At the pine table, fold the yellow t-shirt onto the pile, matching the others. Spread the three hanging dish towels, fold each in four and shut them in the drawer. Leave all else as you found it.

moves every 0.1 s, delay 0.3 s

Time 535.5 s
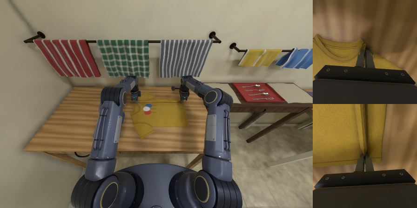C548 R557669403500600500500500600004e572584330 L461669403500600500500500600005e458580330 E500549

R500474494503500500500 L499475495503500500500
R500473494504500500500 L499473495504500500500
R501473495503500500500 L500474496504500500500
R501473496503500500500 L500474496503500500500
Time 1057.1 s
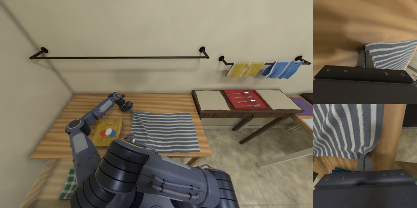C548 R459689320487592537495537407002e485567264 L454689390553585500585447500002e400627316 E500549

hold
hold
R500499499
R499499498 L499499499
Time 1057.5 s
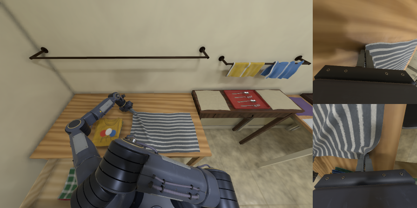C548 R459689320487592537495537407002e485567264 L454689390553585500585447501002e400627316 E500549

R498499496 L498499498
R498499495 L497499498
R497499495 L497499497
R497500495 L497499498
R497500495 L497498498
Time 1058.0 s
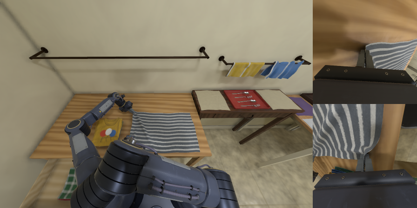C548 R458689320487592537495537407002e485567263 L454689390553585500585447500002e400627316 E500549

R497499494 L497498498
R497499494 L497499498
R497499495 L497499498
R498500496 L498499499
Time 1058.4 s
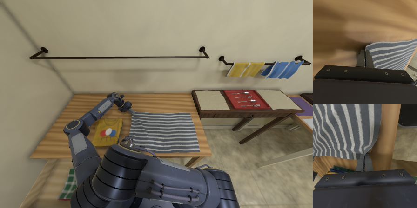C548 R457689318487592538495537407002e485567261 L452689389553585500585447500002e399627315 E500549

L498499499
R500499497 L499499500
hold
hold
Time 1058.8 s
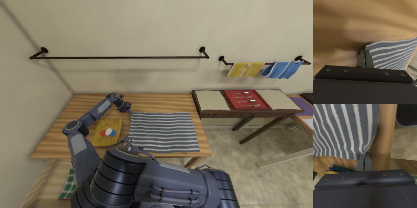C548 R455689317487592538495537407002e484568259 L451689389553585500585447500002e398627315 E500549

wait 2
R501499498500500500510 L501498500501500500510
R501499497500500500518 L500498500501500500518
hold
R500498496499499500519 L499498501500500500519
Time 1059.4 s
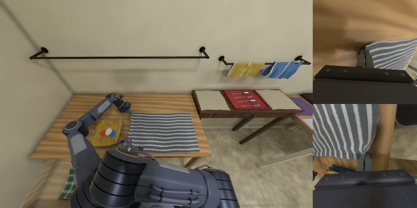C548 R455689317487592538495537407002e484568259 L451689388553585500585447500002e398627314 E500549

R500494493498498499500 L497494501500499501500
R501489491496496498503 L496490500500499502506
R501485488495493497500 L493486499500499503500
R501483488494492496500 L493484499500499504500
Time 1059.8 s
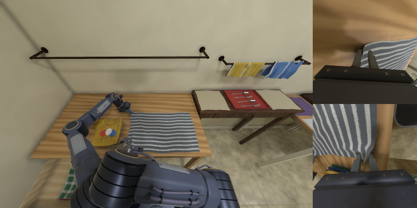C548 R455688316487592537496537407021e484568258 L450689389553585500585447500021e398627314 E500549

R502483492493490495500 L495484499500499504500
R504485497493488495505 L499486498501499503504
R507487500493487496500 L502489499502499502500
R510488501494487496500 L503490499502499502503
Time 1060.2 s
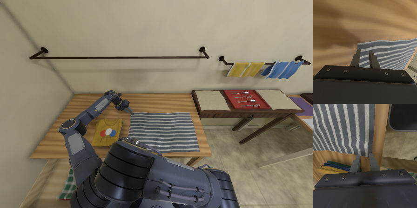C548 R455682311489595529507530405024e489562261 L447683389549587501587451502024e397623314 E500549

R514489502494486497500 L505491499502499502500
R516490502494487497504 L505492499503499502500
R518492502494487497500 L506493499503499502500
R519493501494487496500 L506493498502499502504
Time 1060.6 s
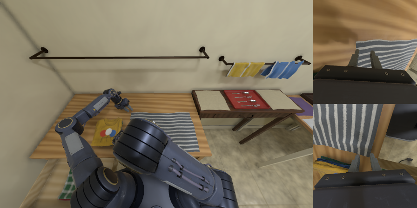C548 R457678311490598519524521405029e496555271 L447679389547588503588453502031e395619313 E500549

R520495501494486496500 L506493498502499502500
R519496500494486497504 L506493498502499502500
R519498499494487498500 L505493499502499502500
R520499499494487499500 L506493499502499502503
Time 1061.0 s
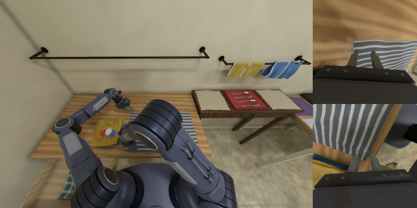C548 R465674313493599508544511411033e505551281 L450676389544590507590456502035e394616312 E500549

R522500498494486500500 L506493499503499501500
R524500498494486500503 L506494498502500501500
R525500497494486500500 L505495499502500501500
R526500497494486500500 L506495499502500501504
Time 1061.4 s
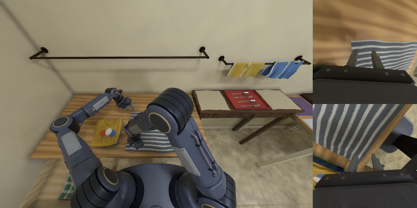C548 R472673313494600500559503419037e512550289 L451674388541590510591458502038e394613312 E500549

R526500498494487501500 L506495499502499501500
R527500497494487500504 L507494498502499502500
R527500497494486500500 L507494498502500502500
R528501497494486500500 L507495499502500501503
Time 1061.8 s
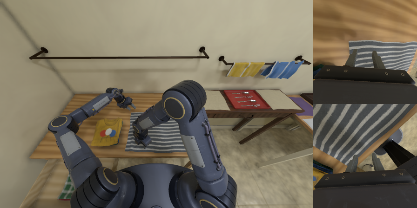C548 R483674312495599489576496435040e522550297 L453672388540591513591460501042e393611312 E500549

R527501498494487500500 L507496499502499501500
R526501499495487501500 L508495498502499501500
R525501499495486502500 L508495498503500501500
R525503498495486503500 L508495498503500501500
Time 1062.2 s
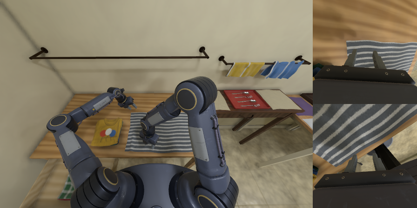C548 R494674311498598480587492451044e531550304 L456670388538591516592461501045e394609312 E500549

R523505499495486504500 L508496499502499502500
R523507499495487504500e524511515 L510495499502499502500
R524509499495487504500 L510496499502499501500
R523510499496487504500 L510496498502499501500
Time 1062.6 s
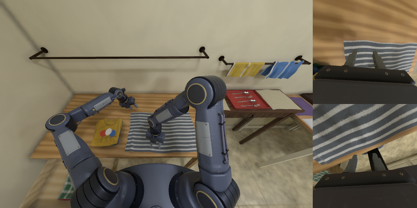C548 R503675311500596473595492470044e540552309 L459669388536591519593463500045e394607312 E500549

R520510499496488504500 L509496498502499501500
R517509499496489504500 L508496498502499501500
R514507500497492503500 L507497498502500501500
R510504499498494502500 L505498499
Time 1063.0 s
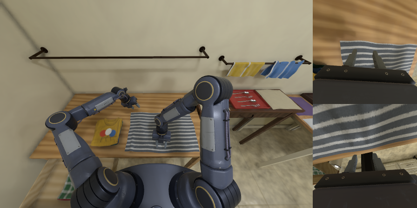C548 R513679311500594466599497489044e549556314 L462667387534591522594465500045e395605312 E500549

R506502499 L503499499
hold
hold
hold
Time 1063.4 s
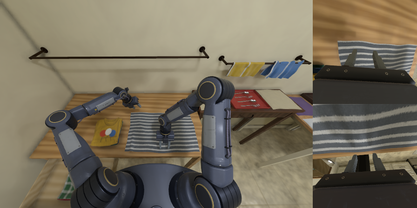C548 R517681311500593462600500501044e554559318 L464666387533591524594466500045e395603313 E500549

hold
L501498501501499501500
L501496505503498501500
L501494509506496502500
L501492513509495503500
L502489516511495503500
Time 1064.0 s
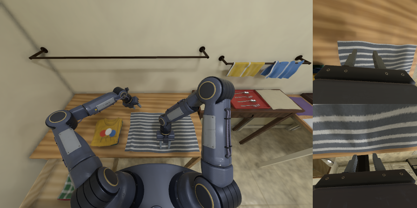C548 R518682311500593462600500501044e554560318 L465666388533591525594466500045e396603313 E500549

L504484520513495503500
L507479522516495502500e508483503
L511474522518495501500e509478502
L516469521520497499500e510476501
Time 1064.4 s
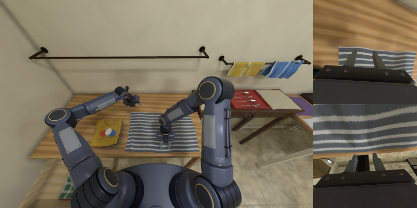C548 R518682311500593462600500501044e554560318 L465664393528589537595469502045e397600314 E500549

L523463519521500497500e511477501
L530459514521503495500e512475500
L537458509520506492500e514475500
L545458504519510490500e514478500
